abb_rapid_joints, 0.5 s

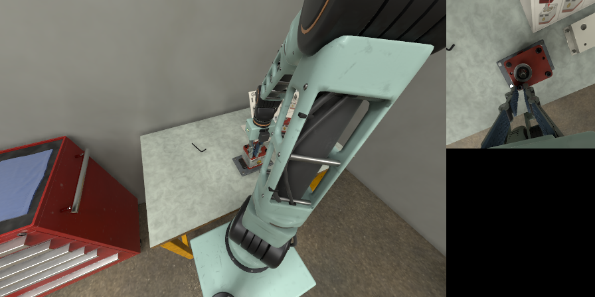R joints 56 9 25 130 -6 42 -17, 320 -186 137, 0 0 -100, -18 -98 0, 15. Torso joints 379. Base. Camera -9 104 662, 59 -25 -76, -39 -92 0
MoveAbsJ [55.7,9.0,24.5,130.2,-5.7,41.6,-16.7], vmax, fine, tool0;
g_MoveTo 14.9;
Set_torso [379.4];
Set_base [0.0,0.0,0.0];

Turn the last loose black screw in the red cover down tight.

MoveAbsJ [48.6,8.7,17.6,130.1,-3.9,41.6,26.3], vmax, fine, tool0;
g_MoveTo 0.0;
Set_base [-0.1,-0.1,0.0];
